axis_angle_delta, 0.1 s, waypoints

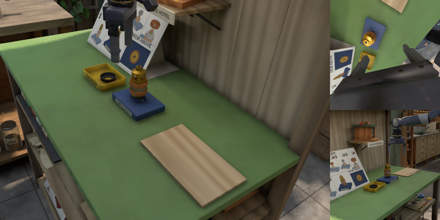R 597 39 1082, 0 1 -100, -88 -47 -1, 100. Base. Camera 63 -524 1436, 65 49 -58, 64 -77 7

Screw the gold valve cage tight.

position: -0.6 0.1 0.2; rotation: -0.38 0.45 0.81 0.7
base: 0.0 0.0 0.0
